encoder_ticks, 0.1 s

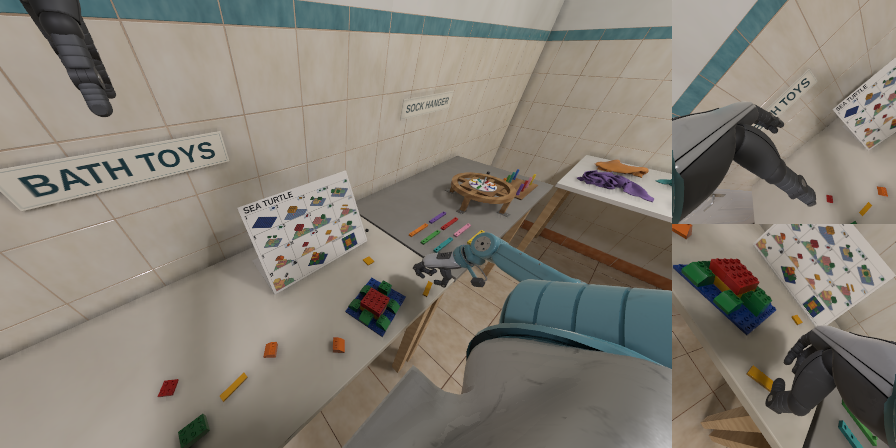R joints -34 51 33 83 92 -52 -57, 277 -583 35, 0 0 -100, 96 28 0, 15, tips 17 26 106, 18 68 108, 6 43 74. L joints 122 -5 -57 62 64 -114 59, 472 -32 598, 0 0 -100, -100 0 0, 96, tips 15 12 123, 21 -106 124, 4 -106 125. Torso joints 386. Base. Camera 110 -54 635, 61 -50 -62, -63 -77 0
1661,2624,2429,2993,3099,1457,1397,15,17,26,106,18,68,108,6,43,74,3432,1994,1397,2757,2778,751,2716,96,15,12,123,21,-106,124,4,-106,125,386,0,0,2048

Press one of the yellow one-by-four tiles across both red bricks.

1693,2607,2397,2952,3104,1463,1346,15,17,26,106,17,68,108,6,44,74,3432,1994,1397,2757,2778,751,2716,96,15,12,123,21,-106,124,4,-106,125,386,0,0,2048
